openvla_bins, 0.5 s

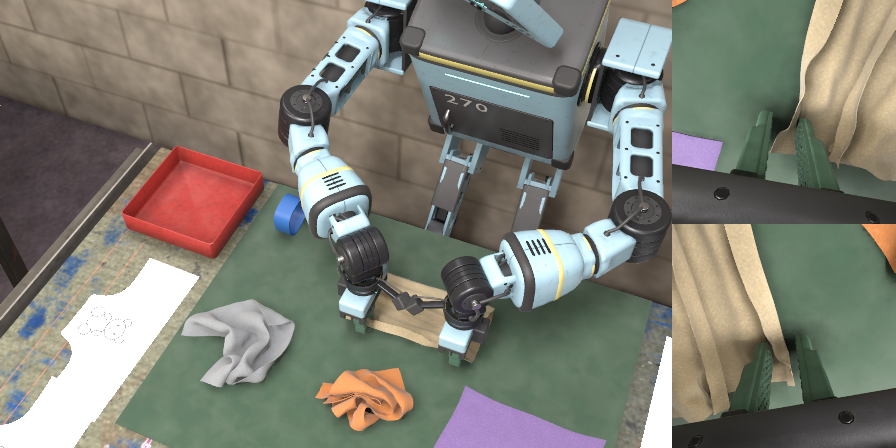R 54 180 1548, 4 65 76, -42 70 -58, 22. L 220 233 1495, 4 65 76, 41 -71 58, 22. Base. Camera 2158, -3 -66 -75

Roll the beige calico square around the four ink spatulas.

128 129 128 128 128 128 52 128 129 128 128 128 128 50 128 128 128
